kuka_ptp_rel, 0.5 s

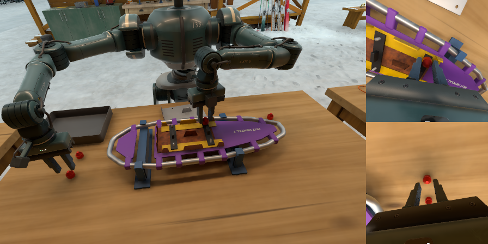R joints 92 55 -101 68 -85 82 5, 539 -426 52, 0 0 -100, 14 -99 0, 32. L joints 86 22 -81 99 87 -98 -90, 434 42 107, 0 1 -100, -24 97 1, 28. Torso joints 342. Base. Camera 917 -69 501, -77 5 -64, 10 99 -4

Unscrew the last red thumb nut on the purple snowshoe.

R: PTP_REL {A1 0.06, A2 0.01, A3 0.01, A4 0.01, A5 0.01, A6 0.07, A7 0.00}
L: PTP_REL {A1 1.23, A2 -0.02, A3 -1.44, A4 -0.23, A5 1.14, A6 0.86, A7 -59.60}
